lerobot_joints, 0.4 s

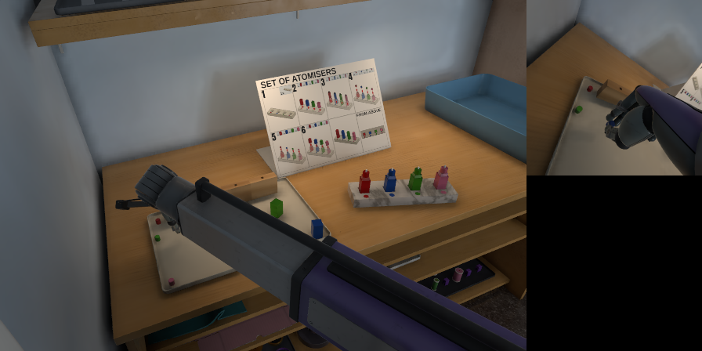R joints -10 93 216 -29 -70 55, 831 64 858, 0 0 -100, 76 -64 0, 5, tips 15 38 122, 23 58 122, 6 58 123, -8 29 67, -16 31 58. Torso joints 522. Base. Camera 170 331 1466, 63 -52 -57, -66 -75 -5
{"j1.pos": -10.1, "j2.pos": 93.1, "j3.pos": 216.5, "j4.pos": -29.3, "j5.pos": -69.9, "j6.pos": 54.9, "grip.pos": 5, "thumb_x.pos": 15.2, "thumb_y.pos": 37.7, "thumb_z.pos": 121.9, "index_x.pos": 23.5, "index_y.pos": 57.7, "index_z.pos": 121.9, "middle_x.pos": 5.8, "middle_y.pos": 57.7, "middle_z.pos": 122.8, "ring_x.pos": -8.0, "ring_y.pos": 28.6, "ring_z.pos": 66.9, "little_x.pos": -16.4, "little_y.pos": 31.0, "little_z.pos": 58.1, "t1.pos": 522.2, "forward.pos": 0.0, "left.pos": 0.0, "turn_left.pos": 0.0}

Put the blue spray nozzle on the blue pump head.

{"j1.pos": -4.1, "j2.pos": 98.4, "j3.pos": 175.4, "j4.pos": -26.0, "j5.pos": -71.8, "j6.pos": 46.6, "grip.pos": 0, "thumb_x.pos": 15.4, "thumb_y.pos": 45.1, "thumb_z.pos": 119.1, "index_x.pos": 22.6, "index_y.pos": 55.1, "index_z.pos": 120.9, "middle_x.pos": 5.7, "middle_y.pos": 53.1, "middle_z.pos": 121.0, "ring_x.pos": -8.0, "ring_y.pos": 29.1, "ring_z.pos": 64.4, "little_x.pos": -15.7, "little_y.pos": 30.6, "little_z.pos": 59.1, "t1.pos": 522.2, "forward.pos": -0.1, "left.pos": 0.0, "turn_left.pos": 0.0}
